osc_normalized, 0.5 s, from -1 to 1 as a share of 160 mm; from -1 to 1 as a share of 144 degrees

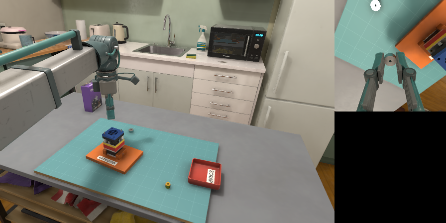R 809 88 915, -1 0 -100, -79 -61 1, 19. Camera 258 -292 1271, 85 26 -47, 31 -95 4

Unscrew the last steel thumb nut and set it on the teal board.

[0.116, 0.141, -0.428, -0.001, -0.002, -0.144, 0.73]
